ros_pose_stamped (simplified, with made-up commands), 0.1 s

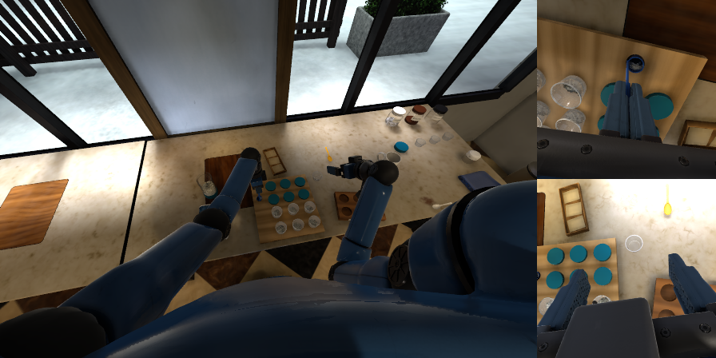R 501 -385 289, 66 6 -74, 9 -100 0, 94. L 557 -50 113, -11 -9 -99, 99 2 -11, 6. Base. Head -10 57. Camera 98 -13 923, 53 -10 -84, -18 -98 0
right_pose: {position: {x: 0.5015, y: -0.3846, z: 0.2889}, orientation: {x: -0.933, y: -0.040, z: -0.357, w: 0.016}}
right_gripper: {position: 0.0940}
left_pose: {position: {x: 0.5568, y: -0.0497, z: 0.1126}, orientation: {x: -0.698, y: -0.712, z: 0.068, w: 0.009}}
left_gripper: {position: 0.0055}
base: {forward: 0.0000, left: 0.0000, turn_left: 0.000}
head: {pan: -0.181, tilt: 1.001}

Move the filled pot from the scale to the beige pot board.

right_pose: {position: {x: 0.5020, y: -0.3846, z: 0.2887}, orientation: {x: -0.933, y: -0.040, z: -0.356, w: 0.016}}
left_pose: {position: {x: 0.5570, y: -0.0497, z: 0.1123}, orientation: {x: -0.698, y: -0.713, z: 0.069, w: 0.008}}
left_gripper: {position: 0.0000}
head: {pan: -0.181, tilt: 1.000}
